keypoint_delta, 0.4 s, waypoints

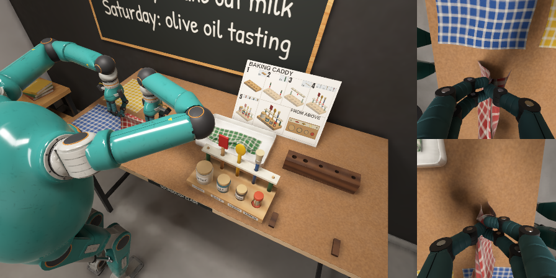R -216 694 752, -1 100 0, -46 -1 -89, 0, tips 0 -10 143, 12 4 141, -12 0 146. L -391 695 846, 0 100 0, 47 0 88, 0, tips 0 5 142, 12 -4 143, -12 -1 145. Base. Camera 828, 0 71 70, 100 0 0

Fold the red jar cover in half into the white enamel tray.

R504463538502501499502501499t500521488i500495498m500478487 L506464538501500503497500495t500481489i500512494m500521488 B500500500
